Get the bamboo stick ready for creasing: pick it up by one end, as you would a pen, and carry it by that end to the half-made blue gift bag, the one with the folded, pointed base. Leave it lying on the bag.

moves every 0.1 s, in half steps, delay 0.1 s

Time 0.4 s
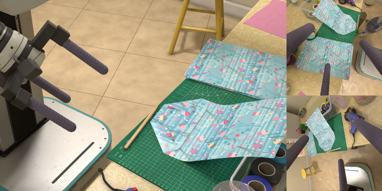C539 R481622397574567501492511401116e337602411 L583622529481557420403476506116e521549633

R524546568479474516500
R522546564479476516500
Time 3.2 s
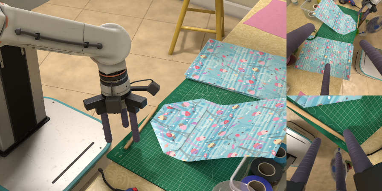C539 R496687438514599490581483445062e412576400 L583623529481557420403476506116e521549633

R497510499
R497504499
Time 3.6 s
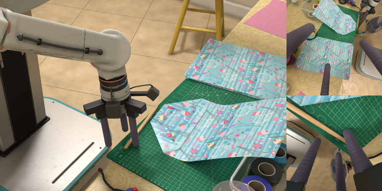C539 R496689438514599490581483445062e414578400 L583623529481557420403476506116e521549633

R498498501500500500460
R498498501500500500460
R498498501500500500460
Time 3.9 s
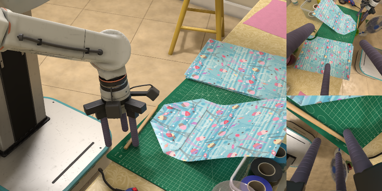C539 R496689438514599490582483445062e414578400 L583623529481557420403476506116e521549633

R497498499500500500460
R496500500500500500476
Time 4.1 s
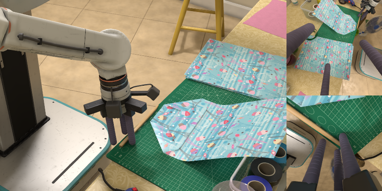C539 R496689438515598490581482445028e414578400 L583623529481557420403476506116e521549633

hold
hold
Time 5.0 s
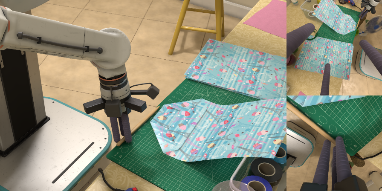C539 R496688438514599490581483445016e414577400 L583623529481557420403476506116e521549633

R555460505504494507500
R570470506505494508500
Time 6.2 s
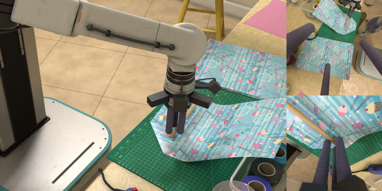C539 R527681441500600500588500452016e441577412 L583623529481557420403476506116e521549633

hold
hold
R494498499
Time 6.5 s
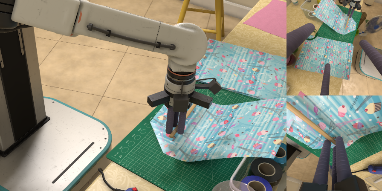C539 R527681441500600500588500452016e441577413 L583623529481557420403476506116e521549633

hold
hold
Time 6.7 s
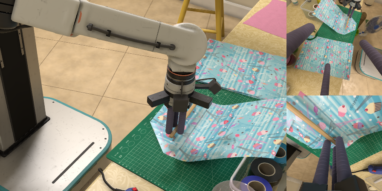C539 R527681441500600500588500452016e441577412 L583623529481557420403476506116e521549633

R497498499
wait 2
R497512499
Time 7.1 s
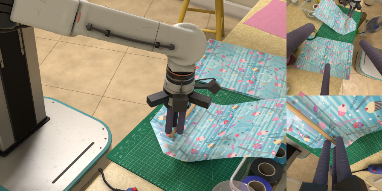C539 R527681440500600500588500452016e441577412 L583623529481557420403476506116e521549633

R500526500
R500528500
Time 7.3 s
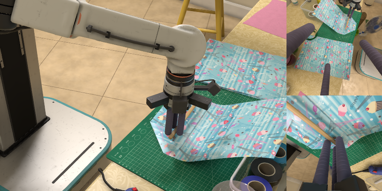C539 R526683440500600500588500452016e441578412 L583623529481557420403476506116e521549633

R499520498
R497512499
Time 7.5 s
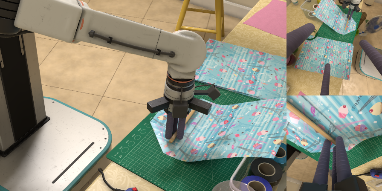C539 R527686440500600500588500452016e442580413 L584623529481557420403476506116e521549633

R497504499499500498510
hold
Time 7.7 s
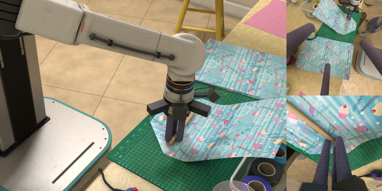C539 R527687440500600500588500452016e442581413 L583623529481557420403476506116e521549633

hold
hold
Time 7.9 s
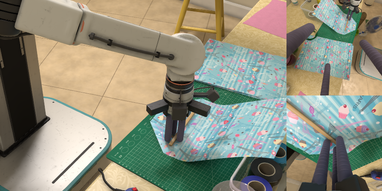C539 R527687440500600499588500452026e442581413 L583623529481557420403476506116e521549633

hold
hold
R496476500500500496506
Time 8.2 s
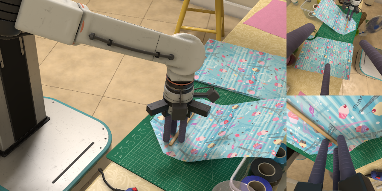C539 R527687440500600499588500452026e442581413 L583623529481557420403476506116e521549633

R496454500497500488538
R494436502494500480500e458472479
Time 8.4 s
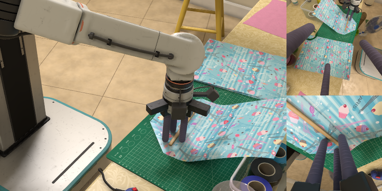C539 R527686440501600499588499452032e441579412 L584623529481557420403476506116e521549633

R486430504491500475540e446470475
R478428507489500471540
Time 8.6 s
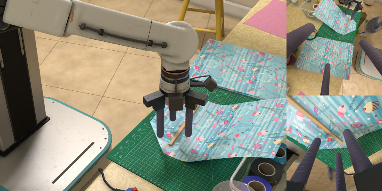C539 R526679441509600497587491452064e436576410 L583623529481557420403476506116e521549633

R470428509491500470536
R463426512491500470500
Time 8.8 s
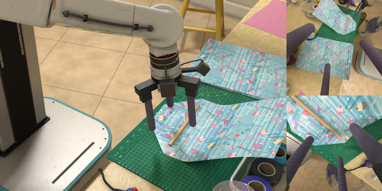C539 R524671441520598493586479453105e429572407 L583623529481557420403476506116e521549633

R456428513489500471500
R455438514491500475500
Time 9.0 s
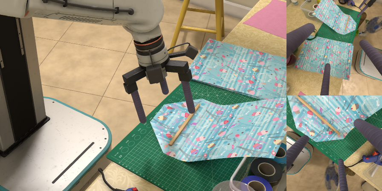C539 R520663443531594489583468454116e420568404 L583623529481557420403476506116e521549633

R458452512494500480500
R474472507496500490500
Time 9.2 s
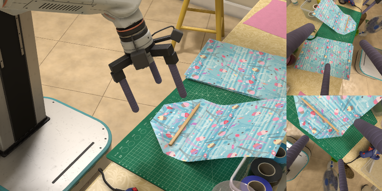C539 R515655444541590486579458455116e412565402 L583623529481557420403476506116e521549633

hold
hold
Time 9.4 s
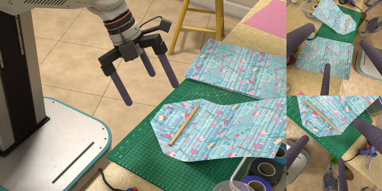C539 R512652445545588485577453456116e407565402 L583622529481557420403476506116e521549633

hold
hold
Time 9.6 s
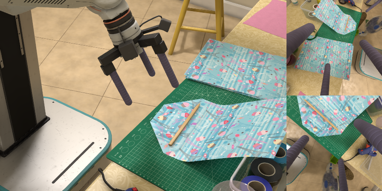C539 R512652445545588485577453456116e408564402 L583623529481557420403476506116e521549633

hold
hold
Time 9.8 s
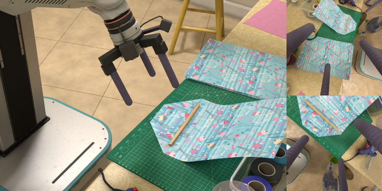C539 R513652445544588485577454456116e408564402 L583623529481557420403476506116e521549633

hold
hold
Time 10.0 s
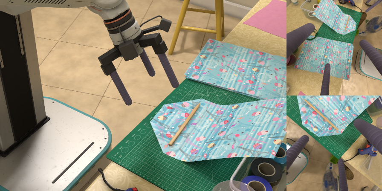C539 R512652445544588485577454456116e408564402 L583623529481557420403476506116e521549633

hold
hold
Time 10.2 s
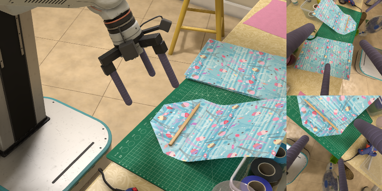C539 R512652445544588485577454456116e408564402 L583623529481557420403476506116e521549633

hold
hold
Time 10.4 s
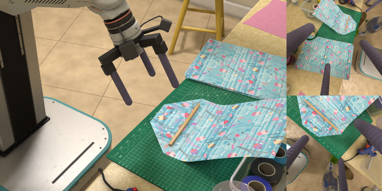C539 R512652445544588485577454456116e408564402 L583623529481557420403476506116e521549633

hold
hold
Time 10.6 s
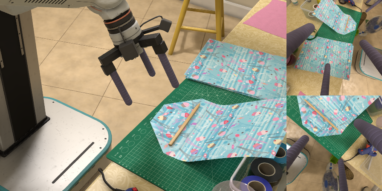C539 R512652445544588485577454456116e408564402 L583623529481557420403476506116e521549633

done
